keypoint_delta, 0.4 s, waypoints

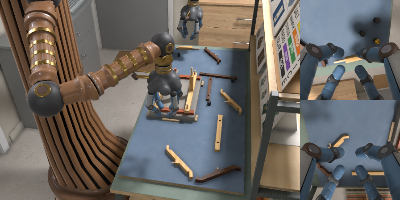R 15 831 1018, 0 100 0, 85 0 53, 38, tips 0 -29 179, 28 0 179, 0 29 179, -28 0 179. L 176 903 1772, -10 99 1, -90 -8 -43, 38, tips 0 29 179, 29 0 179, 0 -28 179, -28 0 178. Base. Camera 1052, -3 61 79, 100 5 0

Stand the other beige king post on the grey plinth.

R501500500502500502494500497t500500500i500500500m500500500r500500500 L505514517513500475478497529t500500500i500500500m500500500r500500500
